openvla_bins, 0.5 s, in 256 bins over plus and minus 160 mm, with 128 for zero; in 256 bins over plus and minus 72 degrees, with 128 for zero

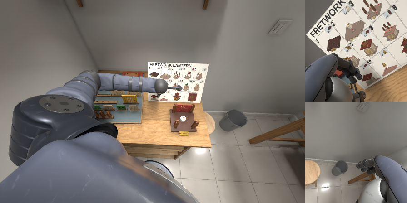R 513 3 282, 0 56 83, 57 -68 46, 96, tips 15 -12 123, 21 106 124, 4 106 125, -13 107 122, -28 104 102. L 36 -51 758, -9 55 83, -1 84 -55, 21, tips 15 -29 124, 24 -65 125, 7 -65 125, -10 -40 66, -22 -39 60. Base. Head 35 56. Camera 767, 0 -56 -83

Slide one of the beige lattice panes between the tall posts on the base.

128 128 128 128 128 128 255 128 128 128 128 128 128 128 128 128 128 128 128 128 128 128 39 105 146 128 124 129 56 128 128 128 128 128 128 128 128 128 128 128 128 128 128 128 128 128 128 128 128
